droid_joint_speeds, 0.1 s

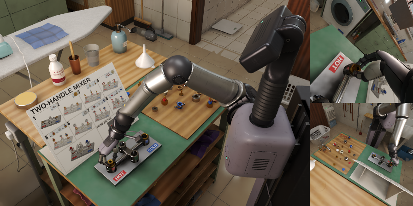R joints 130 -10 -3 98 -88 30 61, 543 -53 68, 0 0 -100, 72 70 0, 16, tips 13 24 104, 20 53 105, 5 53 105, -9 35 47. Torso joints 748. Base. Camera 302 625 1000, 7 -74 -67, -100 -9 -1

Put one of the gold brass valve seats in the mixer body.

[-0.01, 0.00, 0.00, -0.01, -0.01, 0.00, 0.01, 0.80, 0.000, -0.031, 0.000, 0.000, 0.021, 0.000, 0.000, 0.020, 0.000, 0.000, -0.018, -0.001, 0.000, 0.000, 0.000, 0.00]
